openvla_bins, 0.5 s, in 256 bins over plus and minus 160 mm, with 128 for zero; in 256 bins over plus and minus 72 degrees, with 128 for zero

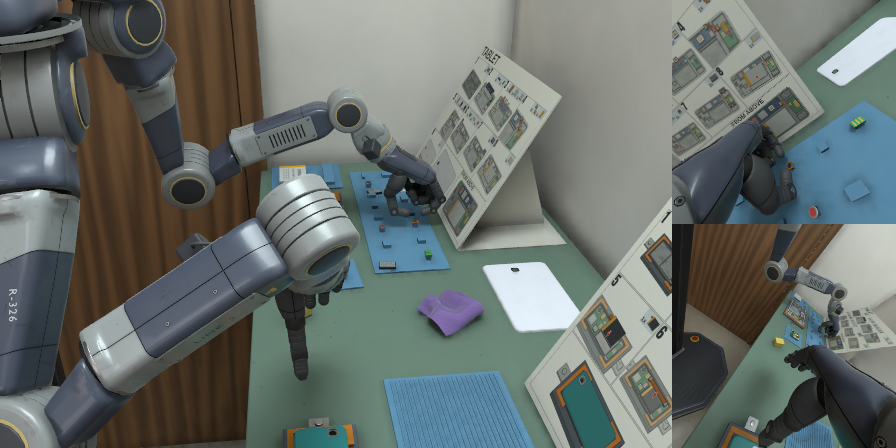R -39 121 761, 2 86 52, -5 -52 85, 96, tips 15 -12 123, 21 106 124, 4 106 125, -13 107 122, -28 104 102. L 144 -12 1229, 5 90 44, -99 9 -6, 8, tips 17 -31 107, 18 -64 108, 6 -43 74, -10 -40 66, -22 -39 60. Base. Camera 559, -3 -90 -44

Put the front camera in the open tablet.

128 128 128 128 128 128 255 128 128 128 128 128 128 128 128 128 128 128 128 128 128 128 129 137 131 128 128 128 20 128 128 128 128 128 128 128 128 128 128 128 128 128 128 128 128 128 128
